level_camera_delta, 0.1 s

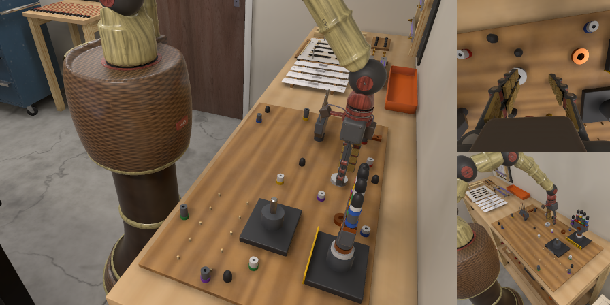R 314 609 753, -1 100 0, -47 -1 -88, 62. Base. Camera 693, 0 58 81, 100 0 0

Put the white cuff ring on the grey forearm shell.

R509514537501500499500 B500500500
